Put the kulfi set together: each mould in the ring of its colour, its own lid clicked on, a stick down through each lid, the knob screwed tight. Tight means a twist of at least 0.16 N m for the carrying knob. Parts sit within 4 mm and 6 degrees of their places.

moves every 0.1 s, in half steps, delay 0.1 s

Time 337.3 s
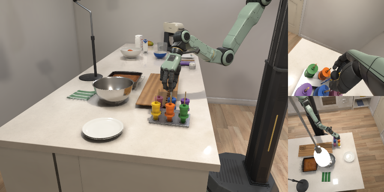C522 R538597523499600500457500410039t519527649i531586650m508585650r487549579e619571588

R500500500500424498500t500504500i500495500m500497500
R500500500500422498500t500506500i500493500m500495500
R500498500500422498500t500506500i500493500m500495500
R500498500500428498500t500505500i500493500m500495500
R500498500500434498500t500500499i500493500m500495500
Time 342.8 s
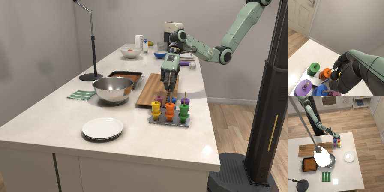C522 R538597523499600500472500404039t519527649i531585650m508585649r486549580e616568587

R498500500500422498500t500505500i500495500m500496500
R500500500500422498500
R500498500500428498500t500504500i500495500m500496500
R500498502500436498500t500504500i500495500m500496500
R502498502500440498500t500499500i500495500m500496500
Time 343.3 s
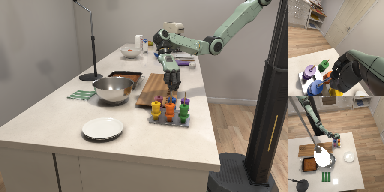C522 R538597523499600500540500408028t520533649i531579650m508579649r486549580e600552583

R502498500500456498500i499500500m500496501
R500498500500478500500m500499501
R500498500500508500500t500505499i499497499m500500499
R500498502500538500500t501509498i500494499m500499498r500500497
R500500502500554500500t501512498i500493499m500497498r500500496
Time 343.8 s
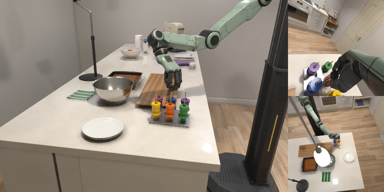C522 R538597523500600500547500412026t519533648i531578650m508577649r486549579e598549581

R500500502500560500500t502509498
R500500500500568500500t502509498i499494498r500500497
R502500500500576500500r500500497
R502500500500578500500r500500497
R502500500500578500500t503509498r500501497
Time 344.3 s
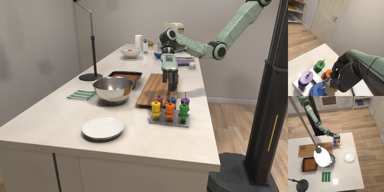C522 R538597523500600500482500402024t518534648i531578650m508577649r486549573e613566587

R502500500500578502500r500501497
R500500498500576502500
R500500498500574500500r500501497
R502500498500574500500
R500500498502574502500
